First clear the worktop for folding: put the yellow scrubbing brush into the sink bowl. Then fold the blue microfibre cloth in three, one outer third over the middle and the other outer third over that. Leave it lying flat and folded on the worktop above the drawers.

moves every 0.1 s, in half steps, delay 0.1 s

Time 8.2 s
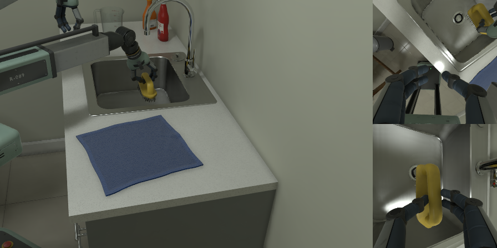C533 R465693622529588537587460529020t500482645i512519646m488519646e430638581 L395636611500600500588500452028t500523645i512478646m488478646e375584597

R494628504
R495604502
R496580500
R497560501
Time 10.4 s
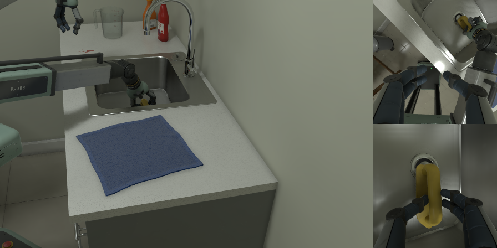C533 R463724623529588537587460529020t500481645i512519647m488519647e430664582 L394635611500600500588500452031t500524646i512476647m488476647e375583597

Rt500497499i500504500m500504500
Rt500494499i500507500m500507500
Rt500494499i500505500m500505500
Rt500495500
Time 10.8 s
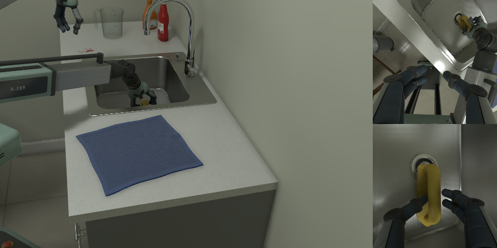C533 R463724623529588537587459529029t500477645i512522647m488523647e430664582 L394635611500600500588500452031t500524646i512476647m488476647e375584597

Rt500498500
hold
Rt500501500
hold
R498496499
R495486496
R488466486
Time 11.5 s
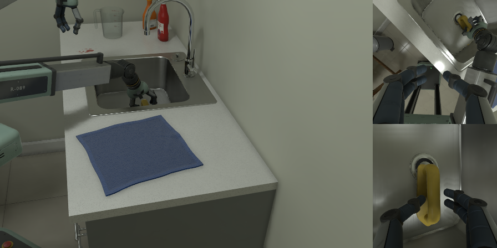C533 R463723623529588537587460529035t500473645i512525647m488526647e430664582 L394635611500600500588500452031t500524646i512476647m488476647e375584597

R483446478
R481430473499498502500
R486412470497498503500
R495396470491498505500
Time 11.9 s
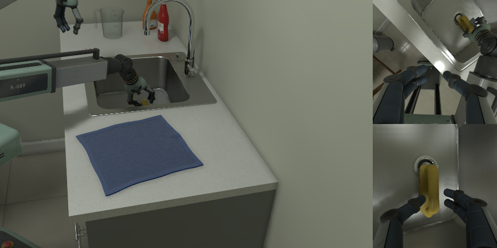C533 R461714620528589537587460529035t500473645i512525647m488526647e427656579 L394635611500600500588500452031t500524646i512476647m488476647e375584597

R503378467488498508500
R510370461485498511500
R516374446481498514500
R522390425479498515500
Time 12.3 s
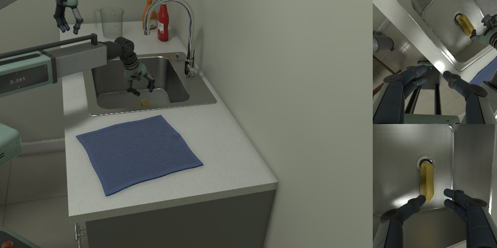C533 R462698615524592532588465532035t500473645i512525647m488526647e429643577 L394635611500600500588500452031t500524646i512476647m488476647e375584597

R532416403477498514500
R537444383476496516500
R542466372476496516500
R544478369478498517500
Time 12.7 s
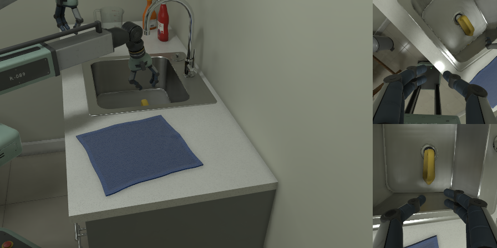C533 R466685600516596521590477537035t500473645i512525647m488526647e436629571 L394635611500600500588500452031t500524646i512476647m488476647e375584597

R544486367479498515500
R544488367479498515500
R544492369479496515500
R542498372479496515500
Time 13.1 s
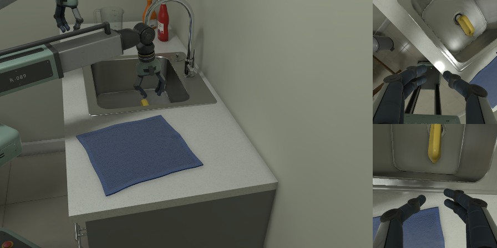C533 R473683579508599510591489540035t500473645i512525647m488526647e447625560 L394635611500600500588500452031t500524646i512476647m488476647e375584597

R535514395482498512500
R522536431
R510542465
R504532486
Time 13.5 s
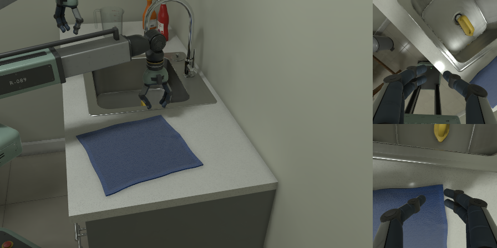C533 R478687563502600501591498542035t500473645i512525647m488526647e456627549 L394635611500600500588500452031t500524646i512476647m488476647e375584597

hold
hold
hold
hold
R490514498499502502500m500499500
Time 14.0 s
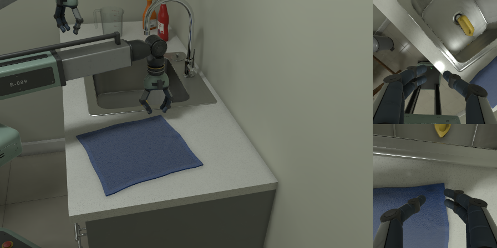C533 R479690562502600501591498542035t500473645i512525647m488526647e456629549 L394635611500600500588500452031t500524646i512476647m488476647e375583597

R484530498499506502500t500503499i500497499m500497499
R484538498t500502500i500498500m500498500
R490536498t500504499i500496499m500496499
R494532498t500508498i500493498m500493498
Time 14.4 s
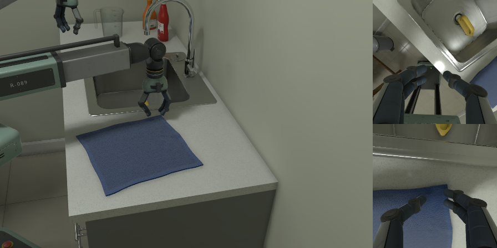C533 R477693562501600500592499540032t500475645i512524646m488524646e455632549 L394635611500600500588500452031t500524646i512476647m488476647e375584597

R498528499t500501500i500499500m500499500
R498520499t500497501i500503501m500502501
hold
Rt500495502m500504502
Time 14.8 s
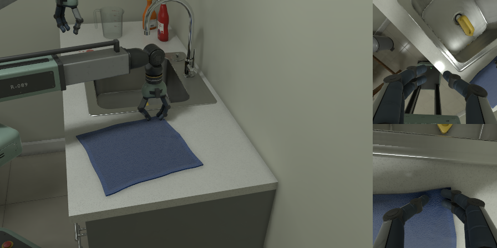C533 R477697562501600500592499539024t500479644i512520645m488520645e454636549 L394635611500600500588500452031t500524646i512476647m488476647e375583597

Rt500495502i500505501
Rt500494503i500506502m500505502
Rt500493502
Rt500501502i500499502m500498501
R498506499t500503501i500497501m500496501
R496506498t500503501i500496501
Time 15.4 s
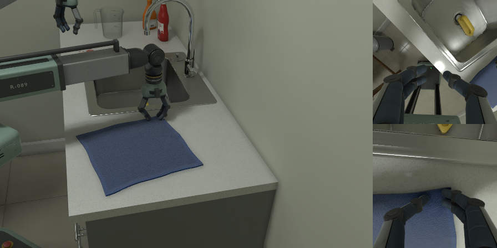C533 R476697562501600500592499539024t500480645i512521646m488520647e454636549 L394635611500600500588500452031t500524646i512476647m488476647e375584597

R494506498t500505500i500495500m500495500
R492506499t500505500i500495500m500494500
R492504499t500505500i500495500
R492504499501500498500t500505500i500495500m500495500
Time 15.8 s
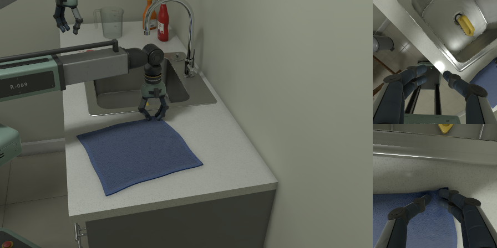C533 R476697561501600500592499539013t500485645i512515646m488514647e454636548 L394635611500600500588500452031t500524646i512476647m488476647e375584597

R493504497t500504500i500495500m500495500
R493504497t500505500i500495500m500495500
R493504497i500495500m500495500
R491504496t500505500i500497500m500494500
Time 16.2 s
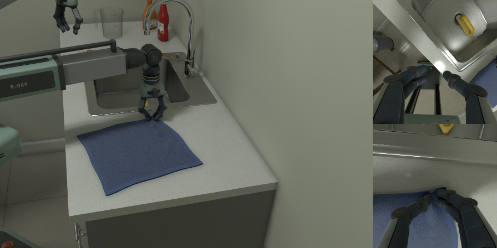C533 R475697561502600501592498539005t500489646i512512647m488510647e452636548 L394635611500600500588500452031t500524646i512476647m488476647e375584597

R491504496t500500499i500499500m500494500
R490504498t500500499i500499499m500493499
R490504498t500505498i500495498m500495498
R490504498t500516493i500488495m500489494
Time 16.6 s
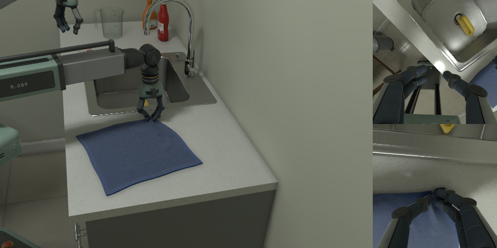C533 R474697560502600501592498539002t500489645i512511647m488506647e451636547 L394635611500600500588500452031t500524646i512476647m488476647e375584597

Rt500525487i500481491m500482490
Rt500527484i500480490m500478488
hold
hold
R493476497501500498500t500525485
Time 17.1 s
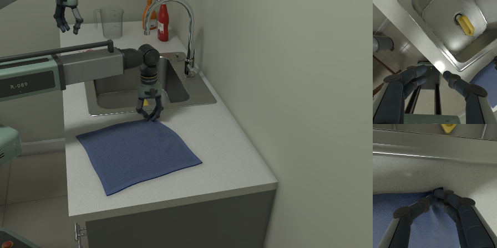C533 R473697560502600501592498539000t500492645i512507646m488507647e450636547 L394635611500600500588500452031t500524646i512476647m488476647e375583597

R486450492502500496500
R475422483503498493500
R461408475507494488500
R440422462510492482500
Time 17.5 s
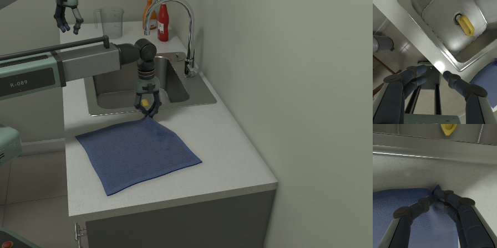C533 R470688558505600502591494540000t500492645i512507646m488507647e445628544 L394635611500600500588500452031t500524646i512476647m488476647e375583597

R424448453513490475500
R419496449513488473500
R425536452513488473500
R440560462508492480500
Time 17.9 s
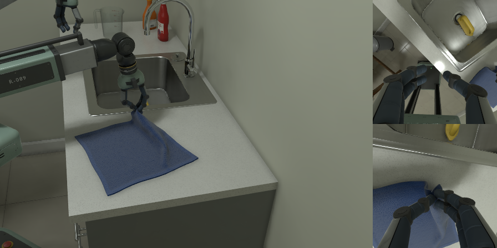C533 R460683552516598509588481544000t500492645i512507646m488507647e431625535 L394635611500600500588500452031t500524646i512476647m488476647e375583597

R457564473506494485500
R474546485
R488526493
hold
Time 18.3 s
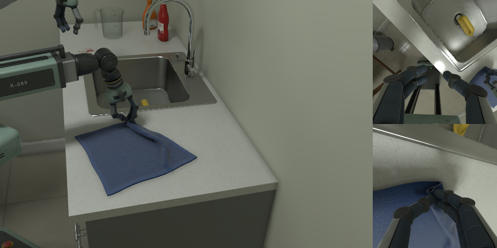C533 R454692548524596513584473546000t500493645i512507646m488507647e418633527 L394635611500600500588500452031t500524646i512476647m488476647e375583597

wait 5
R499500502
hold
hold
R498500499t500522487i500484492m500481490
Rt500507495i500496497m500495496
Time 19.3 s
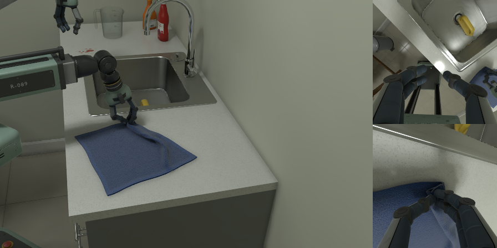C533 R454693548524596513584473546000t500493645i512507646m488507647e417635527 L394635611500600500588500452031t500524646i512476647m488476647e375583597

R496498498t500490500i500511500m500510499
R496498498t500484501i500515501m500516500
R494498498t500482502i500516502m500517501
R495494496t500490501i500509501m500510501
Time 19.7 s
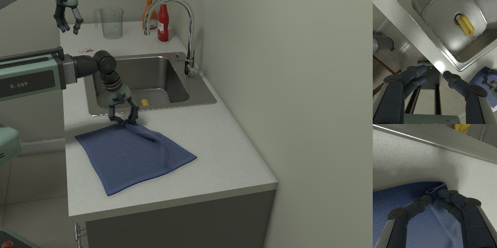C533 R453694547524596513584473546019t500482645i512518646m488517646e417635527 L394635611500600500588500452031t500524646i512476647m488476647e375583597

R492478488499500502500t500497500i500503500m500503500
R493458475497498503500
R519444458495494507500
R552442443492490508500
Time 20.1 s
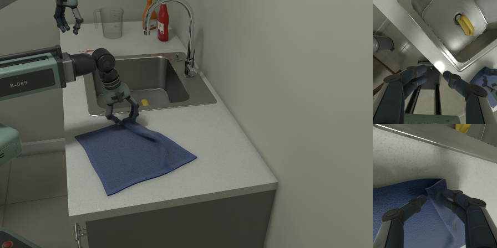C533 R453690545523596513584474547030t500476645i512523646m488523647e417633526 L394635611500600500588500452031t500524646i512476647m488476647e375583597

R588456433492486510500
R610472429491484511500
R622484425489484511500
R625490424489484511500
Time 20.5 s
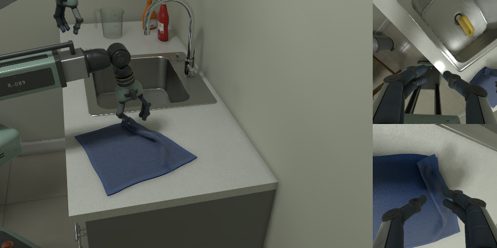C533 R465684535517598510582480554030t500476645i512523646m488523647e429626520 L394635611500600500588500452031t500524646i512476647m488476647e375584597

R625492422488484512500
R625494422490484513500
R627494423490484513500
R626494425491482511500
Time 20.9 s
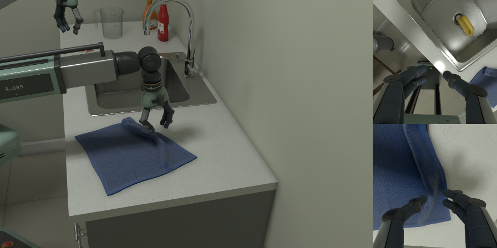C533 R485683523509599506578489562030t500476645i512523646m488523647e452624514 L394635611500600500588500452031t500524646i512476647m488476647e375583597

R622500425491484511500
R613510430491484511500
R582530449
R549544471
